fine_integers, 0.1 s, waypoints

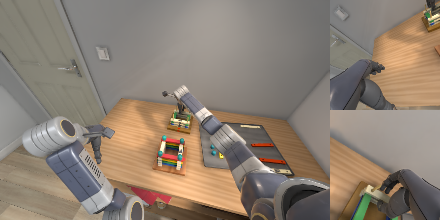R 728 -289 74, 0 0 -100, 82 -57 0, 24, tips 15 27 124, 24 66 125, 6 66 125, -10 40 62, -21 39 57. L 456 143 203, 0 0 -100, -99 12 0, 96, tips 15 12 123, 21 -106 124, 4 -106 125, -13 -107 122, -28 -104 102. Base. Camera 117 -22 626, 75 -19 -64, -24 -97 0
72837,-28930,7427,27805,14605,-28,2431,1507,2703,12410,2379,6634,12526,634,6634,12522,-1007,4037,6235,-2141,3939,5723,45584,14322,20329,-20847,23477,38,9600,1507,1199,12309,2109,-10566,12423,401,-10620,12530,-1253,-10689,12154,-2813,-10438,10222,0,0,0

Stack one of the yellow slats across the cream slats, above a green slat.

72820,-28967,7472,27804,14603,-26,2538,1499,2696,12401,2359,6664,12579,632,6555,12515,-1005,4038,6561,-2141,3939,5923,45576,14290,20343,-20844,23476,44,9600,1507,1199,12309,2109,-10566,12423,401,-10620,12530,-1253,-10689,12154,-2813,-10438,10221,-39,-53,-3
